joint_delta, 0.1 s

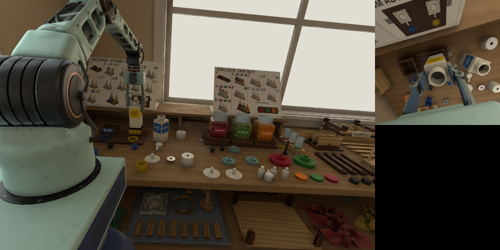R joints -9 55 -16 58 13 69 -5, 678 15 1022, 0 -1 -100, 1 -100 1, 55. Torso joints 443. Base. Camera -255 -218 1289, 94 -4 -35, -2 -100 8

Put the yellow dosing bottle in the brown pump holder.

R502512503502501486498491 B500500500
